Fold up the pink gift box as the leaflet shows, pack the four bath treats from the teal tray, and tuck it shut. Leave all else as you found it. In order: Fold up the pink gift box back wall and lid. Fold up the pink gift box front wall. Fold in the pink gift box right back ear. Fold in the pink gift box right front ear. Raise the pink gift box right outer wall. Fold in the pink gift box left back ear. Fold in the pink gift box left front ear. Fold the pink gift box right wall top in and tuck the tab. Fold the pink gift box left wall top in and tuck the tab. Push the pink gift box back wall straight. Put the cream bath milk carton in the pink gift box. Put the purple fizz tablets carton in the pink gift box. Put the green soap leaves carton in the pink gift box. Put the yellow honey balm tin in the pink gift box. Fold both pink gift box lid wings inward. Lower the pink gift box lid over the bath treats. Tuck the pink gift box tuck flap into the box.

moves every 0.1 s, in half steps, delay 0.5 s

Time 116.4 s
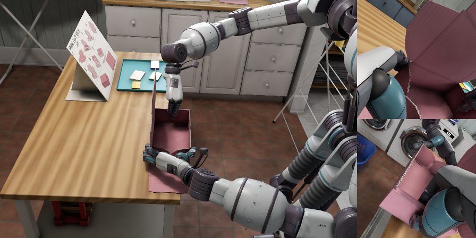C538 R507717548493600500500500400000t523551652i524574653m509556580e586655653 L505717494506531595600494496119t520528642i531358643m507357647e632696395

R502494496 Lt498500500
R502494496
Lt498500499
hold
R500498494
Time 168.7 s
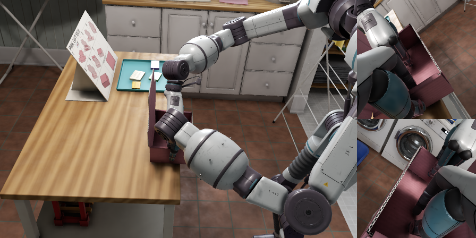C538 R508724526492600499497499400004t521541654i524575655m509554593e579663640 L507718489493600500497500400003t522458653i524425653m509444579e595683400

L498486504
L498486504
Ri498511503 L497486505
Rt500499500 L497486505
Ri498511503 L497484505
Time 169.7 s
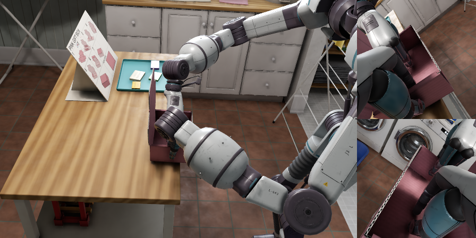C538 R507723525492600499497498400004t522540653i524575654m509554593e579663640 L507717489493600500497500400000t522456652i524426652m509445578e594682400

Lt502475490
hold
hold
L498498507t502479492i501510496
L498506507t502482493i500507497
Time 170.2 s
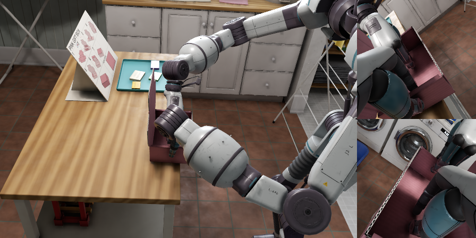C538 R507724526492600499497498400004t522541653i524576655m509554593e579663640 L506715489493600500497500400000t521454653i526430652m509445578e594682400

Ri499511502 L498512507t502484494i500505498
L498520507t501486495i500504498
L499526508i500503499
Ri499510502 L499532508t502488496
L497530508
L497524508t503488497i500503499
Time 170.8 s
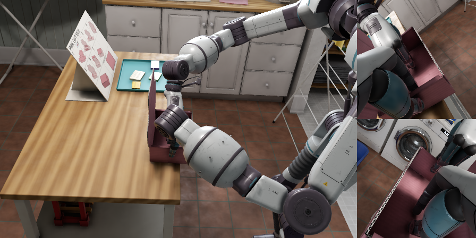C538 R507724526492600498496498400004t521541653i524576655m509554593e580663640 L506715489493600500497500400000t521454653i525430652m509445578e594682400

L498520510t502488497i500502500
L499524508t502488497
L498528507
L498530507
Ri499509502 L498532507
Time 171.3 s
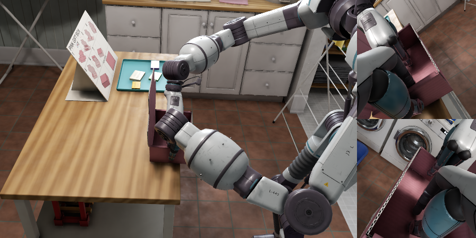C538 R507724526492600498496498400004t521541653i524576655m509554593e580663640 L506719489493600500497500400000t521455652i525430652m509444578e595683400

Rt500499500 L498534507
L498536507
Ri499509501 Lt502486496
hold
Rt500499501 Li500499500
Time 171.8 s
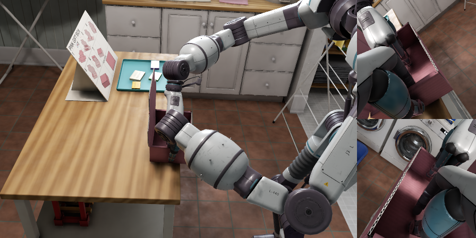C538 R507724526492600498496498400004t521541653i523576655m509554593e580663640 L506720490492600500497500400000t521457653i525431652m509444575e595684401

hold
Ri499507502 Lm500500505
hold
hold
Ri499506501
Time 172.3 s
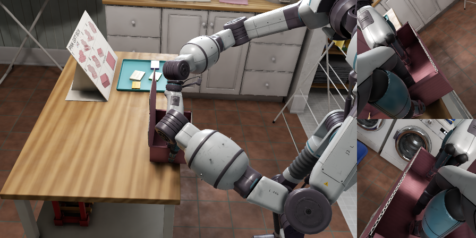C538 R508724526492600498496498400004t521541653i523577655m509554593e580663640 L506720490492600500497499400000t521459654i525432652m509444574e595684401

hold
Rt500498500
hold
Rt500497500i500505501
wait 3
Ri500505502
hold
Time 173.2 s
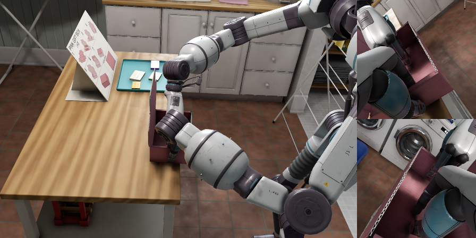C538 R507724526492600499496499400005t521540653i524576655m509554593e579663640 L506720490491600500497499400001t521459654i525431652m509444574e595684401

Ri500504502
hold
hold
Rt500500501
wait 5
Rt500499500i500504501
hold
Ri500504500
hold
hold
Rt500499500
hold
Ri500502501
hold
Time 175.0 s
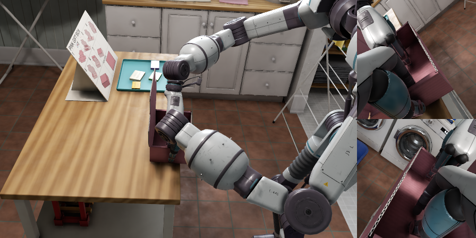C538 R508724526492600499496499400004t521541653i523577655m509554593e579663640 L506720490491600500497499400001t521459654i525431652m509444574e595684401

hold
hold
Ri500502501
hold
hold
Rt500501500
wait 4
Rt500501499
hold
Ri500502500
hold
Rt500500501i500502501
hold
Rt500499501
hold
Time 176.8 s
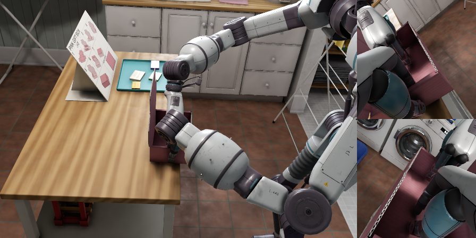C538 R507724525492600499496498400003t521541653i524575655m509554593e579663640 L506720490491600500497499400001t521459654i525431652m509444574e595684401

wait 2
Rt500498500 Lm500500503
L498526504t501489497i499498500
L498518504t501499499i499491502m500501508
Rt500498501 L500508506t500511500i497484503m500502513
Ri500503501 L498500504t500514500i498484502
L498496501t500513500m499501511
L499492498t500506500m499500509
Rt499497500i500503500 L497488497m499499508
L497486497m500499506
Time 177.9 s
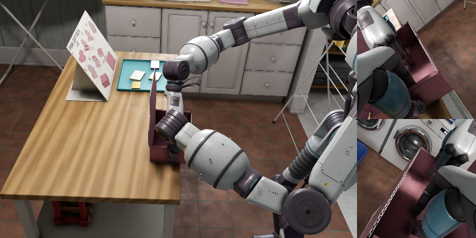C538 R507724525492600498496498400003t522541653i524575655m509554593e579663640 L506720490492600500497499400005t521460654i524425653m509444576e595684401

Rt499497500 L499488498t501499500m500499503
Rt499496501 L499490498
L499496498t500499500m500500499
hold
hold
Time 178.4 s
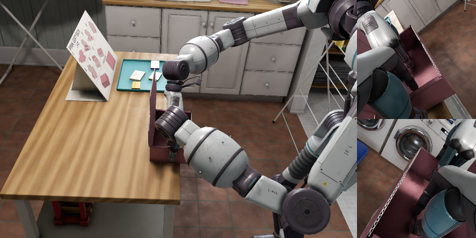C538 R507724525492600499496499400003t522542653i524575655m509554593e579663640 L506716490493600500497500400024t521473654i522412655m508446592e594682400

Ri500502501
hold
L498508501
Rt499496501 L500510503
hold
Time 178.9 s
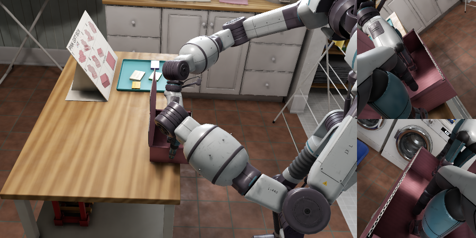C538 R507724525492600499496499400003t522541653i524576655m509554593e579663640 L506713490493600500497500400023t521472654i522412655m508446593e593682400

Rt499495501
Ri500503501
hold
R504520505i500503502 L499494498
R508506503 L497464500
R503494497502500506500t499496501 L496438498
R483494483501500520500t500502500 L498424491
R462498472503500531500t501503499i500499499 L500424476
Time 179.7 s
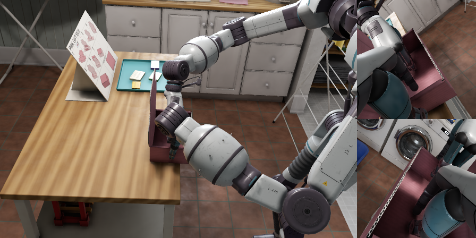C538 R507724525492600499496499400003t522541653i524575655m509554593e579663640 L507714490493600500497500400023t521472654i522412655m508446593e593682400

R457506466503500534500t501504499i500498498 L495426451500502497500
R456508467500500534500 L489436430500502494500
R455508476501500528500 L482444412501500492500
R456506486501500520500 L480452406499500490500
R458504494 L476454405499500490500
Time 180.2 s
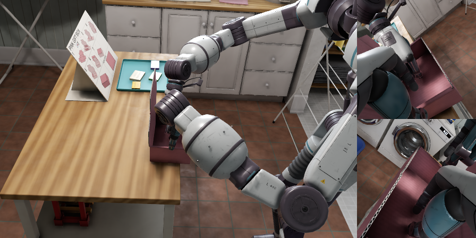C538 R503722523479598501496500400007t521538654i524578656m509554593e579663639 L506697488492600500497500400023t521472654i522412655m508446593e589676397

R460504500 L479464418
R460504503 L488482455499500496500
R462504502 L498500489
R462504502
R460504503
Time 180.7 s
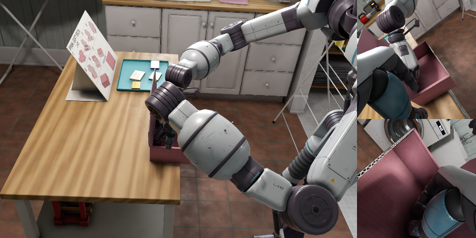C538 R490723517460591502496500400004t522541653i524576655m509554593e576666634 L502681466498600501496501400023t521472654i523412655m508446593e588666388

R460504503
R462504502e481492484
R462504502e481492484
R474496501500500497500e484492488
R507478499498500486500e490486498
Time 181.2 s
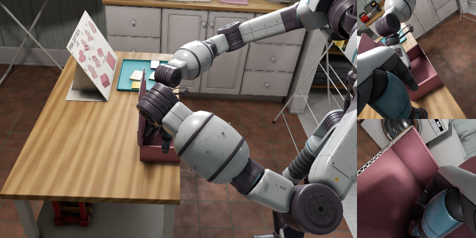C538 R479723518460591502496500400004t522541653i524576655m509554593e572665629 L501678460500600500496500400023t521472654i523412655m508446593e587663386

R537458503499500477500
R549440513500500473500
R549430523499500472500
R543422534499502472500 L500502500
R540420542498500473500
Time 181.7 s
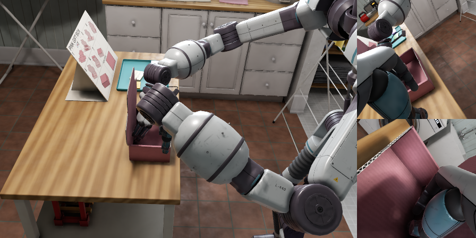C538 R473721518464593501496500400004t522541653i524576655m509554593e567662626 L500678460500600500496500400023t521472654i523412655m508446593e587663386

R540428558499500477500
R539440575500500482500e522462555
R536450590499500487500e534462566
R534458597501500492500
R535466602501500492500
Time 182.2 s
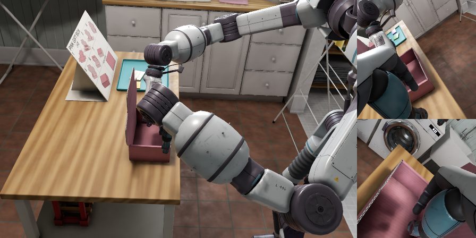C538 R486702525486599500496500400004t522541653i524576655m509554593e567653634 L501678460500600500496500400023t521472654i523412655m508446593e587663386

R533464602
R533464602500500494500
R533464602502500493500
R535462602502500493500e554460556
R529468586500500494500e546464547
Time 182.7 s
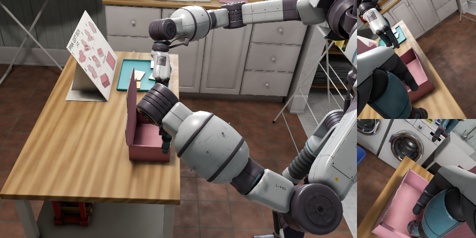C538 R496688548495600500496500400004t522541653i524576655m509554593e577645651 L501678460500600500496500400023t521472654i523412655m508446593e587663386

R515482548e527480525
R505498515
hold
hold
hold
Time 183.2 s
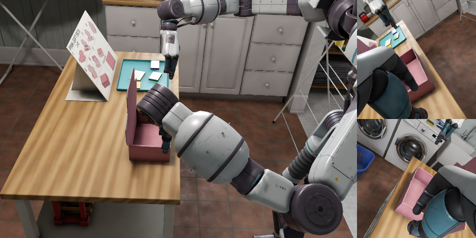C538 R505678574498600500496500400004t522541653i524576655m509554593e592636666 L501678460500600500496500400023t521472654i523412655m508446593e587663386

hold
L501496502
R503500500 L503494500
hold
hold
